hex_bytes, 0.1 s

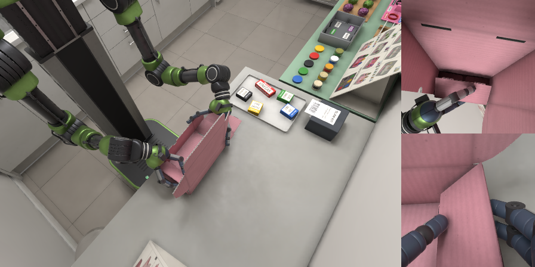R -152 792 266, 61 58 -53, -60 -10 -80, 40, tips 0 -29 143, 12 27 147, -12 27 145. L -42 782 446, -49 59 -64, 82 7 -57, 126, tips 0 90 135, 12 -96 132, -12 -90 136. Base. Camera 844, -8 87 49, 100 9 0

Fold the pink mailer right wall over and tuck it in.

7F381081182F8047E1F2A8008917C28007917D980078D7DB800800800800800800000800800800800800800800800800800800800
